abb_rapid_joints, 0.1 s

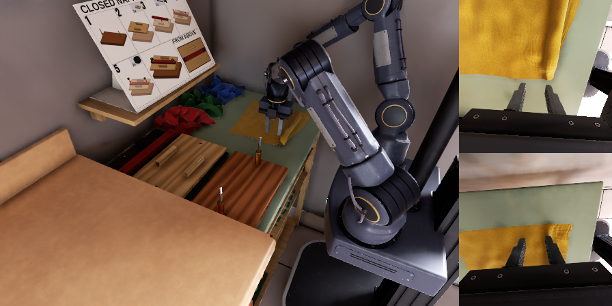R joints 6 24 -20 99 -13 51 73, 430 -390 54, 0 0 -100, -100 0 0, 36. L joints -29 54 19 82 -31 62 -28, 429 -116 66, -1 -5 -100, -100 -1 1, 35. Torso joints 438. Base. Camera 161 797 680, 35 -71 -61, -89 -45 1
T_ROB_R: MoveAbsJ [6.1,23.8,-20.1,98.9,-13.0,51.1,73.5], vmax, fine, tool0;
T_ROB_R: g_MoveTo 35.7;
T_ROB_L: MoveAbsJ [-29.4,53.6,18.8,82.3,-31.4,62.4,-28.2], vmax, fine, tool0;
T_ROB_L: g_MoveTo 35.0;
Set_torso [438.5];
Set_base [0.0,0.0,0.0];

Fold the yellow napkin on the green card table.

T_ROB_R: MoveAbsJ [5.9,29.6,-19.0,89.6,-11.1,54.9,73.8], vmax, fine, tool0;
T_ROB_R: g_MoveTo 32.7;
T_ROB_L: MoveAbsJ [-27.8,57.1,18.5,74.9,-31.6,64.9,-32.5], vmax, fine, tool0;
T_ROB_L: g_MoveTo 32.0;
Set_base [-0.1,0.2,0.0];
